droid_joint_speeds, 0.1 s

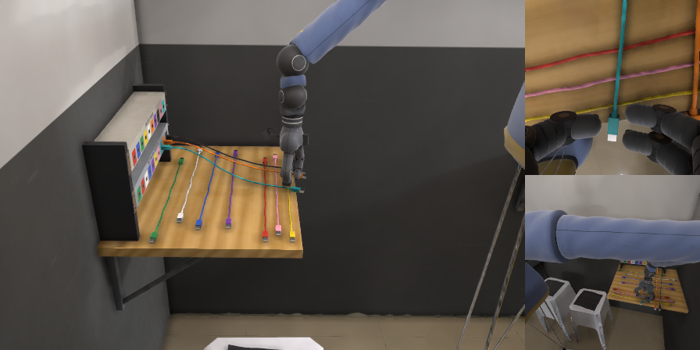R joints 86 80 -124 103 -51 -5 -145, 508 -638 884, -1 8 -100, -26 -96 -8, 23, tips 0 -23 159, 15 22 160, -15 22 160. Torso joints 931. Base. Camera 593 594 1557, 0 -88 -47, -100 -1 1

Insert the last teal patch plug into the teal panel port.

[-0.54, -0.01, 0.49, -0.05, 0.03, -0.06, -0.05, 0.85, 0.000, 0.000, 0.000, 0.000, 0.000, 0.000, 0.000, 0.000, 0.000, 0.007, 0.000, 0.000, 0.00]
